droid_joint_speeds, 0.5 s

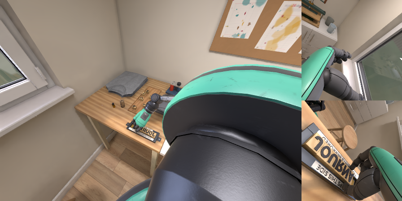R joints -23 64 0 103 105 -55 -117, 341 -327 29, 40 7 -92, -17 99 0, 21, tips 15 22 124, 15 72 126, 6 44 64, -10 42 57, -22 41 51. L joints 69 97 -18 139 50 -112 154, 346 445 625, 94 24 -24, 28 -95 14, 96, tips 15 12 123, 21 -106 124, 4 -106 125, -13 -107 122, -28 -104 102. Torso joints 344. Base. Head -52 42. Camera 67 -66 607, 43 -59 -68, -79 -61 3

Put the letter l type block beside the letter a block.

[-0.09, 0.05, 0.12, 0.06, 0.03, 0.00, 0.05, 0.73, 0.000, 0.000, 0.000, 0.000, 0.000, 0.000, 0.000, -0.001, 0.012, 0.000, -0.002, 0.008, 0.001, -0.002, 0.009, 0.00, 0.00, 0.00, 0.00, 0.00, 0.00, 0.00, 0.00, 0.000, 0.000, 0.000, 0.000, 0.000, 0.000, 0.000, 0.000, 0.000, 0.000, 0.000, 0.000, 0.000, 0.000, 0.000, 0.000, 0.000, 0.000, 0.000, 0.00, 0.00]
